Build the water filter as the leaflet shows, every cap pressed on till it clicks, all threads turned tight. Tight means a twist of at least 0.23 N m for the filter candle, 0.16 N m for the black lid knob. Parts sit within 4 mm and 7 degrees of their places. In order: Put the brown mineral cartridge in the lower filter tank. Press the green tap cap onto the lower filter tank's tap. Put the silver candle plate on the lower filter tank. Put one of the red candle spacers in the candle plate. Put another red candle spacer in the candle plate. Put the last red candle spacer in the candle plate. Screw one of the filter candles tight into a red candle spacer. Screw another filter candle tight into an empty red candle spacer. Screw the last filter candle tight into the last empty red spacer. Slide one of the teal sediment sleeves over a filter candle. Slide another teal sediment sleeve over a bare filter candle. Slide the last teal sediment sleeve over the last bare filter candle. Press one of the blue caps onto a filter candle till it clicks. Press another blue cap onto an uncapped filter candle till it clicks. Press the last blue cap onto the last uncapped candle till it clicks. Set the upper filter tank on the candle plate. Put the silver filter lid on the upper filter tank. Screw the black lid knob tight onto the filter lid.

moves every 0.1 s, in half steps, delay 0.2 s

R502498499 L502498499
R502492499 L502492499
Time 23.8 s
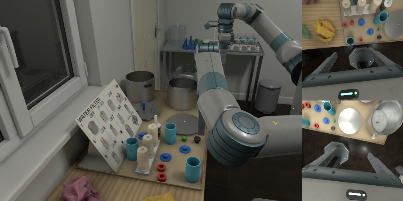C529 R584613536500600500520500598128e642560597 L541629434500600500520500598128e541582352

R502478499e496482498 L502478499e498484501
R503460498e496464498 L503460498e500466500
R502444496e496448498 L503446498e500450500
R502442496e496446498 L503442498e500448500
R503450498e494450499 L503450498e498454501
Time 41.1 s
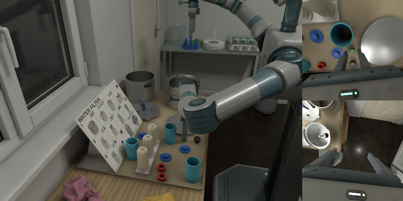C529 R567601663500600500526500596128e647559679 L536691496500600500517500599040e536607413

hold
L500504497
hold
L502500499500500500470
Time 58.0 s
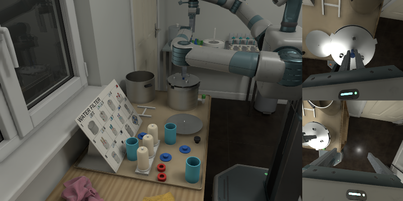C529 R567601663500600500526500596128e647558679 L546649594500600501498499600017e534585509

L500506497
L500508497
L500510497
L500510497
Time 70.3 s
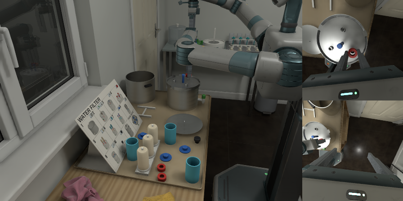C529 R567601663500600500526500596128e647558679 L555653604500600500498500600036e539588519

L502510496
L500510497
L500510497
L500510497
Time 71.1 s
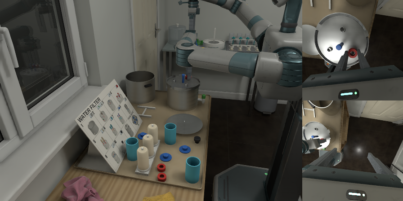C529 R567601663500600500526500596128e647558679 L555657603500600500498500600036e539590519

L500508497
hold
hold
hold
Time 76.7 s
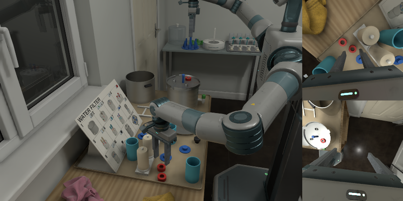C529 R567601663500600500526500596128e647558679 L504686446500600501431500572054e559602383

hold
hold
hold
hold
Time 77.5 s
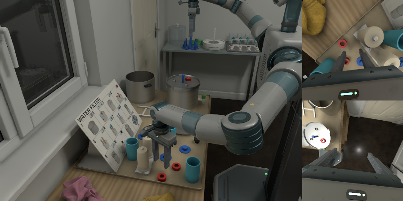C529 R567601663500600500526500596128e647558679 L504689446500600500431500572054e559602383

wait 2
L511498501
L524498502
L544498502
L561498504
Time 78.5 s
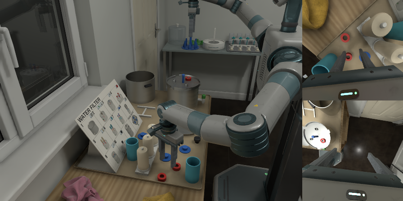C529 R567601663500600500526500596128e647558679 L513689447500600500431500572054e562602380

L524536502
L510536500
L506530501
L502520499
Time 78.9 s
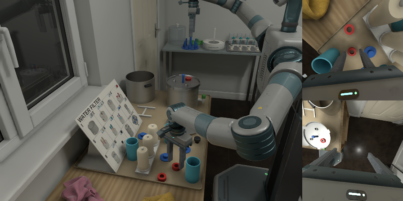C529 R567601663500600500526500596128e647558679 L520693447499600500430499572054e565603378

hold
hold
hold
L503498500500500500474
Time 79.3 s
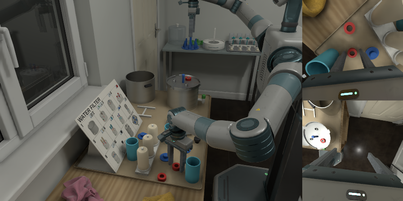C529 R567601663500600500526500596128e647558679 L521697448500600500430500572054e564605378

hold
hold
L500498500
hold
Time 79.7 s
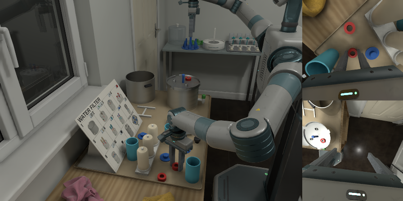C529 R567601663500600500526500596128e647558679 L521697448500600500430500572036e564605378

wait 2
L503484500
L502466503
L502436516
L504412535
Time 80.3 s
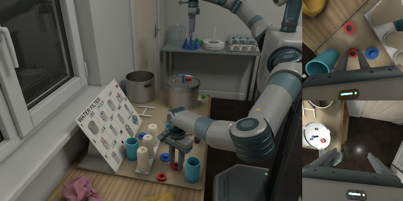C529 R567601663500600500526500596128e647558679 L521696448500600500430500572036e564605379

L507400562
L510402586e444476545
L510412606
L511424617
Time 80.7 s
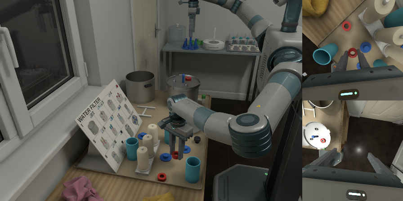C529 R567601663500600500526500596128e647558679 L521683454499600500430499572036e563602379

L512436624
L513444629
L512450631
L515456635e420490616
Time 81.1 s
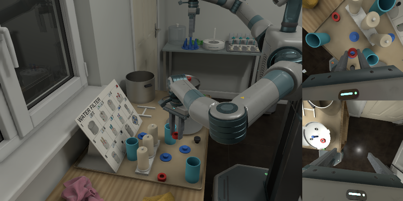C529 R567601663500600500526500596128e647558679 L523670474500600500430500572036e550599391

L513462636e425488623
L513464636e431486631
L513466636e439488635
L513464636e446484634
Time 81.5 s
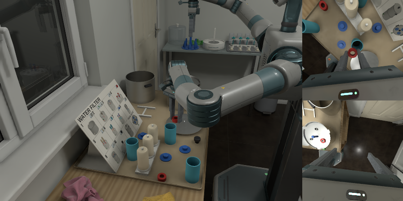C529 R567601663500600500526500596128e647558679 L525663496500600500430500572036e537597409

L513464636
L513466636
L512464637
L513464636
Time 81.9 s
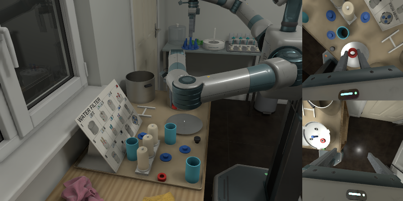C529 R567601663500600500526500596128e647558679 L526658519500600500430500572036e527595431

L513464636
L512464634
L512466634
L512466634
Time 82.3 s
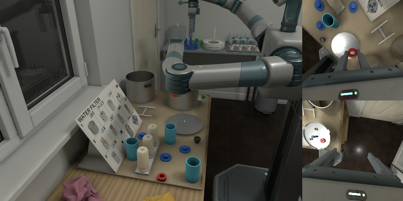C529 R567601663500600500526500596128e647558679 L528652542500600500430500572036e523592455

L513466636
L513464636
L513470636
L513476636
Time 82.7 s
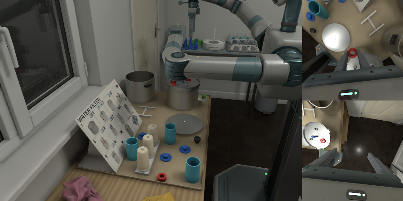C529 R567601663500600500526500596128e647558679 L530647565500600499430501572036e524588478

L512494627
L512510614
L507534585
L504546555
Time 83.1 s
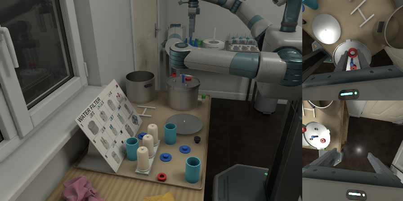C529 R567601663500600500526500596128e647558679 L532644587501600499430501572036e530585500

L502546526
L502536509
L500520500
hold
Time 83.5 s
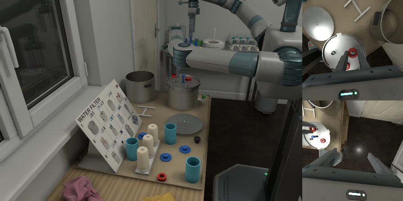C529 R567601663500600500526500596128e647558679 L532651597500600500430500572036e535588512

hold
hold
hold
hold
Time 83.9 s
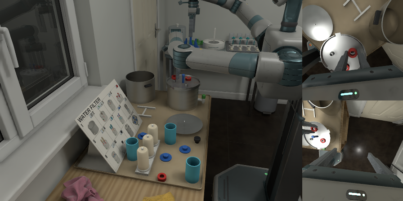C529 R567601663500600500526500596128e647558679 L532653597500600500430500572036e535589512

hold
hold
L504498495
L502498493
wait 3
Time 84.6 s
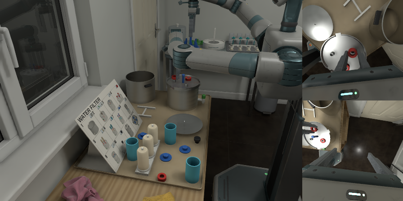C529 R567601663500600500526500596128e647558679 L532653597500600500430500572036e535589511

hold
L502498499
L502502499
L502506499
L500510497
L500510497
L500510497
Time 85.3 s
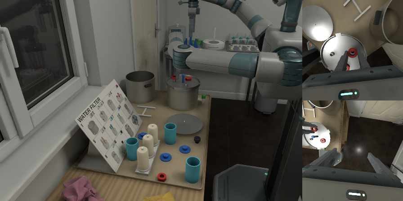C529 R567601663500600500526500596128e647558679 L532653597500600500430500572036e535590511

L500510497
L502510496
L503510498
L503510498
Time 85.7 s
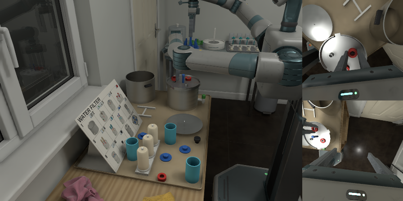C529 R567601663500600500526500596128e647558679 L532655597500600500430500572036e535591511

L502510499
L500510497
L500508497
hold
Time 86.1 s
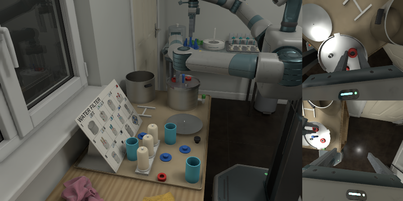C529 R567601663500600500526500596128e647558679 L532657597500600500430500572036e535592511

hold
hold
L503498498500500500512
hold
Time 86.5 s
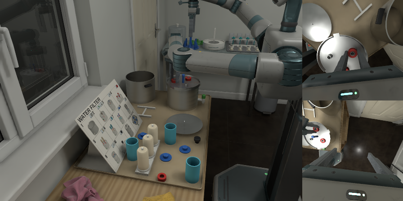C529 R567601663500600500526500596128e647558679 L532659597500600500430500572036e535593511

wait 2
L502496496
L501484494
L500466490
L496444475
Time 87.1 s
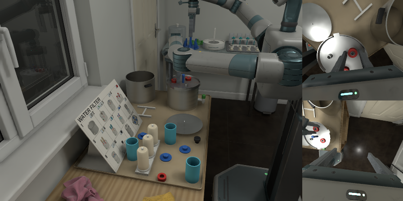C529 R567601663500600500526500596128e647558679 L532659597500600500430500572048e535593511

L495430454500498500500
L489432420500496500500
L483444389500494500506
L479468370500492500500
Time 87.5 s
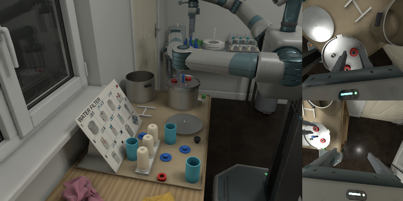C529 R567601663500600500526500596128e647558679 L532652594500600500430500572048e533589508

L476486360500490500500
L478504356499488498500
L478514356499486498500
L479522357499484498500
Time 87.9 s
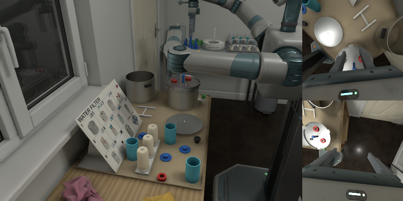C529 R567601663500600500526500596128e647558679 L528645575499600501427499569054e526585490

L478526359499484498500
L479530357499486498500
L479530357499486498500
L479530360499486498500
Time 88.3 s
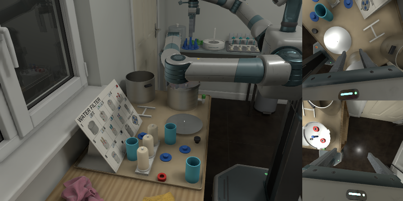C529 R567601663500600500526500596128e647558679 L524648552499600501422499562054e523588466

L479530360499484498500
L479532360499484498500
L478530359498486501500
L478530359498486501500e539512377
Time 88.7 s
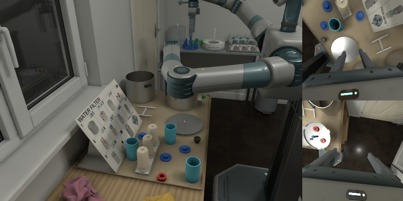C529 R567601663500600500526500596128e647558679 L521653529500600501417499556054e524592443

L479530360500486500500e546510379
L479530360499484498500
L477530361500484500500
L478530359500484500500
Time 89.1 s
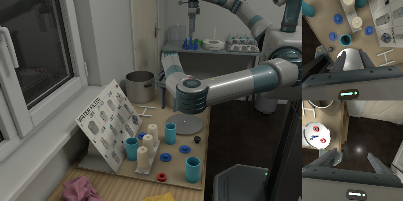C529 R567601663500600500526500596128e647558679 L517659506499600500412499548054e531595421

L478530359500486500500
L478530359500486500500
L477530361498486501500
L477530361498486501500
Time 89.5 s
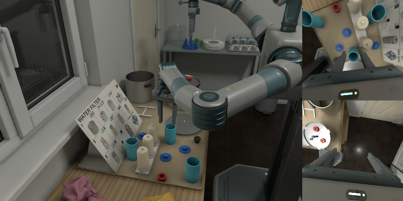C529 R567601663500600500526500596128e647558679 L513664483500600501408500540054e541597402

L478532363498486501500e570498424
L480538362500488500500e566496435
L480544365500490500500
L481554376500492500500
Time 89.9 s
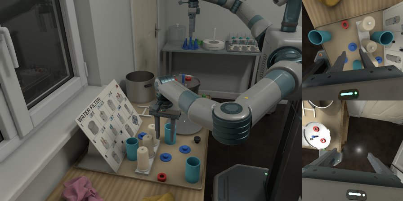C529 R567601663500600500526500596128e647558679 L509669460500600501406499533054e554598387

L483564392
L488568419
L492566446
L497554472
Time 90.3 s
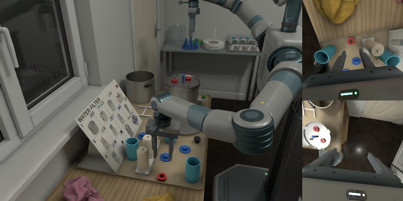C529 R567601663500600500526500596128e647558679 L505678439500600501404500528054e564598378

L500538487
L500520497498500501500
hold
hold
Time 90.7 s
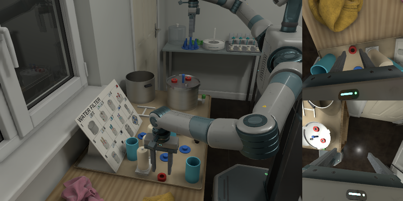C529 R567601663500600500526500596128e647558679 L504688432500600501404500528054e566601376

hold
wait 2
L501498502
L502498503
hold
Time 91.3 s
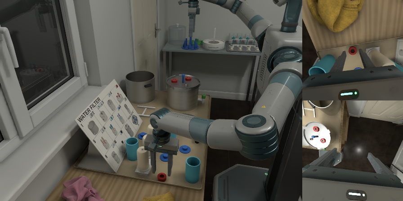C529 R567601663500600500526500596128e647558679 L504689432500600500404500528054e566601377

hold
hold
L501512502
L501526502
L501538502
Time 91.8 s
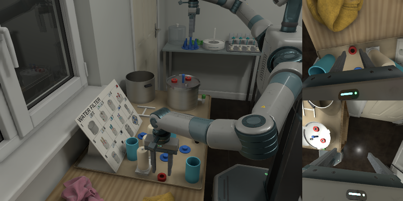C529 R567601663500600500526500596128e647558679 L504689432500600500404500528054e566601377

L501540502
L502532499
L502522499
hold
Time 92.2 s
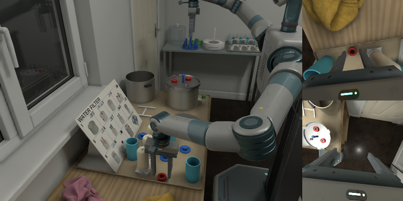C529 R567601663500600500526500596128e647558679 L504694433500600500404500528054e565603378

L503504500
hold
L501500502500500500474
hold
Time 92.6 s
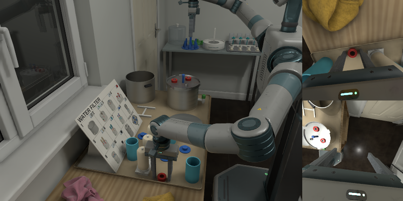C529 R567601663500600500526500596128e647558679 L504697432500600500404500528054e565604378

hold
hold
hold
L502498499500500500490
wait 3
L502484499
L502466503
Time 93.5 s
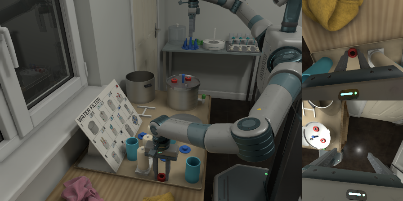C529 R567601663500600500526500596128e647558679 L504697433500600500404500528036e564604378

L505438514
L512416529
L520408555e483474511
L528412582e470474520
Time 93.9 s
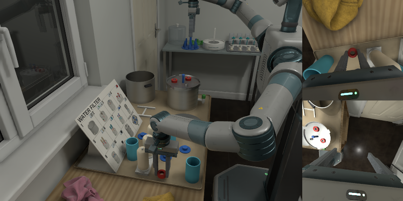C529 R567601663500600500526500596128e647558679 L504691434500600500404500528036e565603378

L534426607
L539440621
L542452627
L542460631
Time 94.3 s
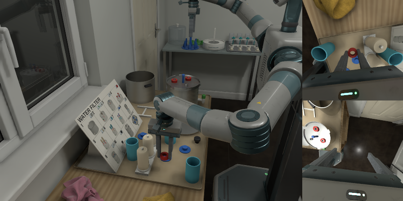C529 R567601663500600500526500596128e647558679 L508678447499600500404499528036e562599380

L544464633
L544466633
L544468633e428500590
L544468633e428494597
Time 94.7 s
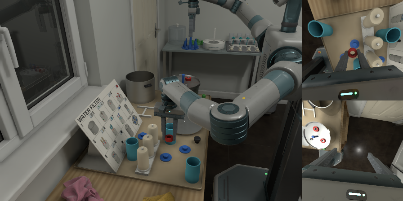C529 R567601663500600500526500596128e647558679 L515671469500600500404500528036e551599390

L544468633e430492606
L544468633e433496614
L544468633e438496620
L544468633e443494627
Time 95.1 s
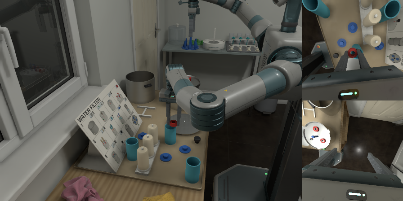C529 R567601663500600500526500596128e647558679 L522666491500600500404500528036e539598406

L542468631e450488632
L542466631
L542466631
L544466630
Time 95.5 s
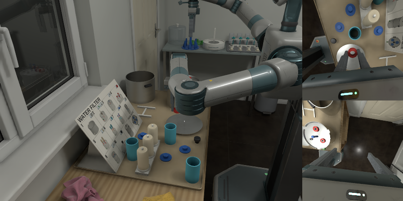C529 R567601663500600500526500596128e647558679 L529661514500600499404500528036e529597426

L544468630
L542468631
L542468631
L544468630
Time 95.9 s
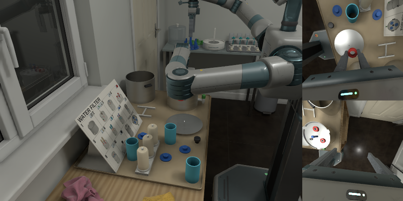C529 R567601663500600500526500596128e647558679 L535655536500600499404500528036e524595450

L544468630
L544468630
L542472627
L539482616
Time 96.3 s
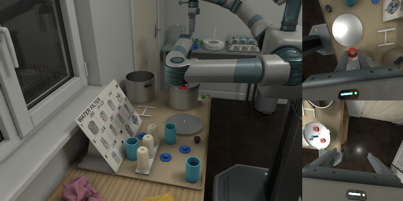C529 R567601663500600500526500596128e647558679 L542651558500600499404500528036e523592473

L530502593
L523518566
L512528536
L507526515
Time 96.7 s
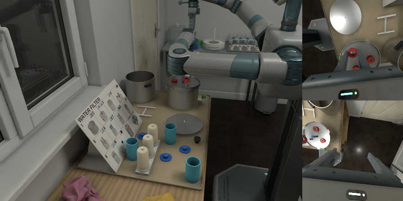C529 R567601663500600500526500596128e647558679 L548649577500600499404500528036e528589494

L502518503
hold
hold
hold
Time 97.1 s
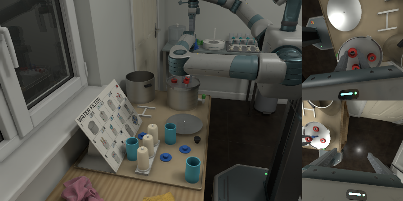C529 R567601663500600500526500596128e647558679 L549653580500600500404500528036e529592498

L502498496
hold
L502500496
L503502498
L503506498
